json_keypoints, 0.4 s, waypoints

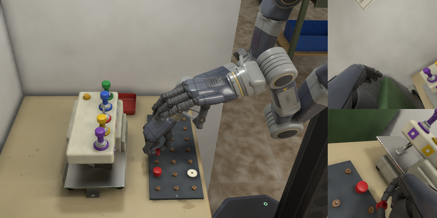R 483 -17 816, 0 0 -100, 93 36 0, 4, tips 18 33 106, 18 59 108, 7 44 64, -10 41 57, -21 41 52. L 467 191 1138, 47 0 -88, -88 -1 -47, 96, tips 15 12 123, 21 -106 124, 4 -106 125, -13 -107 122, -28 -104 102. Base. Camera 610 819 1661, -13 -78 -62, -99 14 4
{"right": {"points": [482.5, -16.5, 935.9, 471.9, -21.2, 815.9, 494.1, -12.6, 816.0], "thumb": [18.0, 32.6, 106.4], "index": [18.1, 59.1, 108.4], "middle": [6.5, 43.8, 63.6], "ring": [-9.6, 41.2, 57.1], "little": [-21.4, 40.8, 52.0]}, "left": {"points": [410.4, 191.1, 1243.4, 415.7, 191.1, 1110.2, 518.0, 191.8, 1164.8], "thumb": [15.1, 12.0, 123.1], "index": [21.1, -105.7, 124.2], "middle": [4.0, -106.2, 125.3], "ring": [-12.5, -106.9, 121.5], "little": [-28.1, -104.4, 102.2]}, "base": [0.0, 0.0, 0.000]}

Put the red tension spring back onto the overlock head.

{"right": {"points": [483.7, -17.7, 1014.4, 474.8, -20.8, 894.3, 493.4, -13.6, 894.4], "thumb": [17.7, 36.9, 103.7], "index": [19.3, 51.9, 104.8], "middle": [6.5, 44.6, 62.3], "ring": [-10.6, 41.8, 56.5], "little": [-21.6, 42.3, 50.7]}, "left": {"points": [411.2, 191.7, 1243.8, 415.5, 191.4, 1110.6, 518.3, 191.7, 1164.4]}, "base": [-0.6, 0.4, 0.000]}
